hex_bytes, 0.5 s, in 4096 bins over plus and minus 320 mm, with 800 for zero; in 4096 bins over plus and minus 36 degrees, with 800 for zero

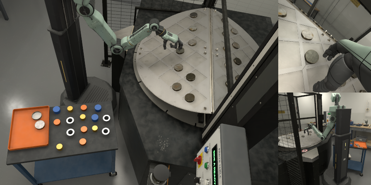R 378 1280 1359, 21 98 -6, 97 -21 -10, 91, tips 20 1 148, 31 111 150, 8 111 150, -13 48 80. Base. Camera 2292, 8 81 58, 100 -9 0

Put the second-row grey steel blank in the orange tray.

8FC9517FB7E581F6C3367800800800800800800800800800800800800800800800
